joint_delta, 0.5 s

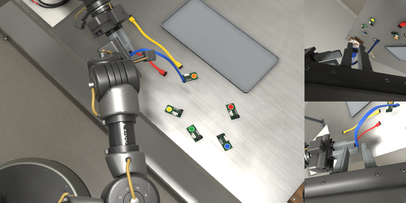R joints 80 -4 -77 95 -63 -30 -25, 488 207 1018, 29 63 -72, 42 -76 -50, 30. L joints 84 72 -110 122 -11 5 99, 487 245 973, 41 -76 -50, 65 63 -42, 13. Torso joints 747. Camera 452 -386 1980, 7 43 -90, 99 -15 0

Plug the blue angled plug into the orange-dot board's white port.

L500500500500500500500487
